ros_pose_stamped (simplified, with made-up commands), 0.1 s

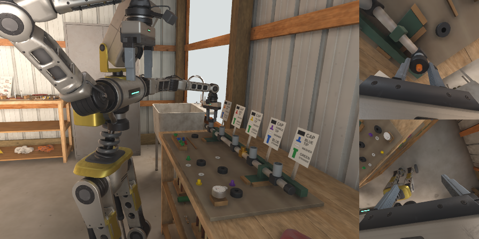R 256 -312 467, 0 0 -100, 0 -100 0, 110. L 380 660 133, 0 0 -100, -87 49 0, 45. Base. Camera 482 -898 499, -19 95 -23, 98 21 2
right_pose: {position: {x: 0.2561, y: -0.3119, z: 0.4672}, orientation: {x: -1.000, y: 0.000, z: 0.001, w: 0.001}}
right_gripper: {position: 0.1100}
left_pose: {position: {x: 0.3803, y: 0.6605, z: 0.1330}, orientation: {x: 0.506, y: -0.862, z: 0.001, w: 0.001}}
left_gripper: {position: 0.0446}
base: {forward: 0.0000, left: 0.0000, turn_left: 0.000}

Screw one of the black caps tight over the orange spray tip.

right_pose: {position: {x: 0.2560, y: -0.3118, z: 0.4674}, orientation: {x: -1.000, y: 0.000, z: 0.001, w: 0.001}}
left_pose: {position: {x: 0.3806, y: 0.6605, z: 0.1342}, orientation: {x: 0.377, y: -0.926, z: 0.001, w: 0.001}}
left_gripper: {position: 0.0358}
base: {forward: -0.0003, left: 0.0000, turn_left: 0.000}
